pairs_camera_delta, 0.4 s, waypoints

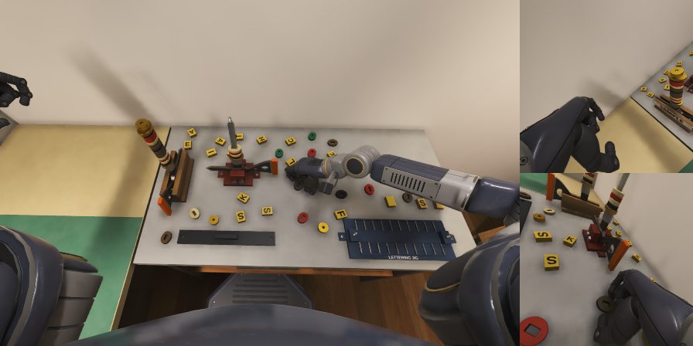R 127 42 727, -11 61 79, -76 -57 33, 24, tips 16 20 107, 16 74 108, 6 44 74, -10 40 66, -22 39 59. L -492 -117 454, 9 51 86, -19 85 -49, 26, tips 16 -19 107, 16 -75 108, 6 -44 74, -10 -40 66, -21 -39 59. Base. Head 1 60. Camera 1414, 0 -50 -87

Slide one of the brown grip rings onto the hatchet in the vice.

R: position x=+0 y=+4 z=+7 rotation rx=+0.1 ry=+0.0 rz=+0.0 grip=-3 thumb thumb_x=+0 thumb_y=+3 thumb_z=+0 index index_x=+0 index_y=-4 index_z=+0 middle middle_x=+0 middle_y=+0 middle_z=+0 ring ring_x=+0 ring_y=+0 ring_z=-1 little little_x=+1 little_y=+0 little_z=-2 | L: position x=+0 y=+0 z=+0 rotation rx=+0.0 ry=+0.1 rz=+0.0 grip=-1 thumb thumb_x=+0 thumb_y=+0 thumb_z=+1 index index_x=+0 index_y=+0 index_z=+0 middle middle_x=+0 middle_y=+0 middle_z=+0 ring ring_x=+0 ring_y=+0 ring_z=+0 little little_x=+0 little_y=+0 little_z=-1 | head pan=+0.5 tilt=-0.1
